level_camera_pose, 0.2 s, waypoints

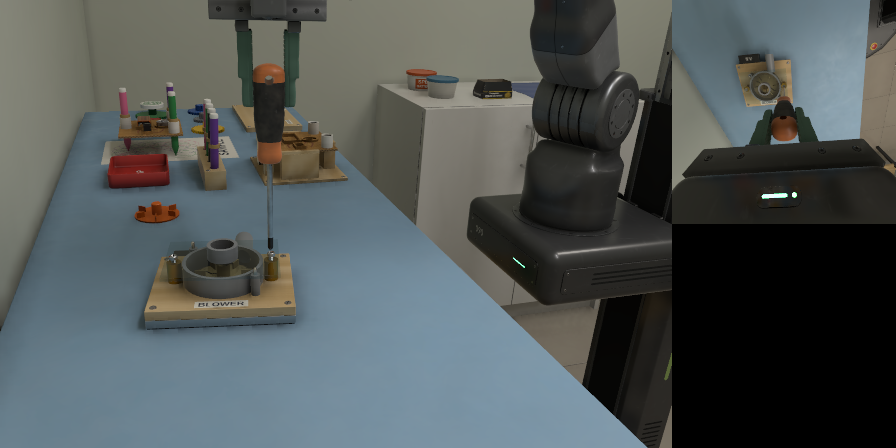R -65 119 631, 0 100 -1, 99 0 12, 31. Base. Camera 1172, 1 38 92, 100 -3 0
R484530408500600499599500512031 B500500500

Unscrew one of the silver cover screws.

R484530408500600499593500464021
